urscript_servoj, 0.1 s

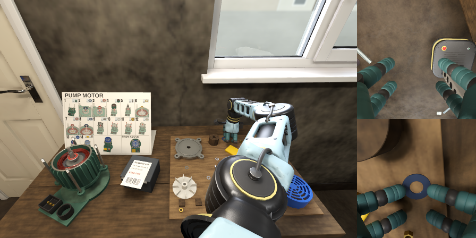R joints 95 105 -122 51 107 -68 13, 154 -761 3, 0 0 -100, 34 -94 0, 22, tips 19 -19 109, 19 19 109, -19 19 109, -19 -20 109. L joints 125 102 -98 128 -78 115 -60, 303 399 242, 0 0 -100, 0 -100 0, 56, tips 19 36 131, 19 -36 131, -19 -37 131, -19 36 131. Torso joints 620. Base. Head -62 34. Camera 93 -79 578, 39 -73 -57, -88 -47 0
servoj([1.6666, 1.8373, -2.1369, 0.8867, 1.8643, -1.1929, 0.2222]) # right
rq_move(204) # right
set_thumb([0.019, -0.019, 0.109]) # right
set_index([0.019, 0.019, 0.109]) # right
set_middle([-0.019, 0.019, 0.109]) # right
set_ring([-0.019, -0.020, 0.109]) # right
servoj([2.1857, 1.7750, -1.7121, 2.2341, -1.3689, 2.0018, -1.0553]) # left
rq_move(127) # left
set_thumb([0.019, 0.036, 0.131]) # left
set_index([0.019, -0.036, 0.131]) # left
set_middle([-0.019, -0.037, 0.131]) # left
set_ring([-0.019, 0.036, 0.131]) # left
set_torso([0.620])
set_base([0.000, 0.000, 0.0000])
set_head([-1.0764, 0.6020])

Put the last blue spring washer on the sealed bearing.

servoj([1.6685, 1.8349, -2.1420, 0.8830, 1.8682, -1.1921, 0.2198]) # right
rq_move(220) # right
set_thumb([0.019, -0.017, 0.109]) # right
set_index([0.019, 0.017, 0.109]) # right
set_middle([-0.019, 0.014, 0.109]) # right
set_ring([-0.019, -0.015, 0.109]) # right
servoj([2.1859, 1.7738, -1.7119, 2.2342, -1.3682, 2.0019, -1.0540]) # left
set_index([0.019, -0.037, 0.131]) # left
set_base([0.000, 0.000, 0.0002])
